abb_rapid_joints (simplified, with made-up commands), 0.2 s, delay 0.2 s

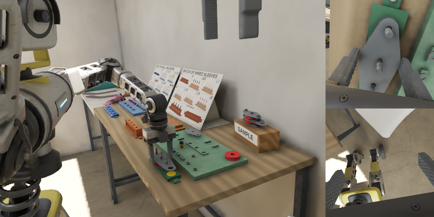R joints -23 147 49 78 -41 107 -148, 398 -242 1310, 0 0 -100, 0 -100 0, 110. L joints 98 62 -120 120 -99 69 -18, 358 260 880, 0 1 -100, 97 23 0, 60. Torso joints 432. Base. Camera 244 -584 1308, 15 95 -27, 98 -18 -9
T_ROB_R: MoveAbsJ [-22.6,146.6,49.4,77.6,-40.7,107.3,-148.3], v10, fine, tool0;
T_ROB_R: g_MoveTo 110.0;
T_ROB_L: MoveAbsJ [98.4,61.8,-120.5,120.4,-98.6,68.5,-17.7], v10, fine, tool0;
T_ROB_L: g_MoveTo 60.1;
Set_torso [432.4];
Set_base [0.0,0.0,0.0];

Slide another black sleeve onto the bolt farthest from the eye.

T_ROB_L: MoveAbsJ [99.0,62.1,-120.1,120.7,-98.0,69.2,-17.9], v20, fine, tool0;
T_ROB_L: g_MoveTo 73.1;
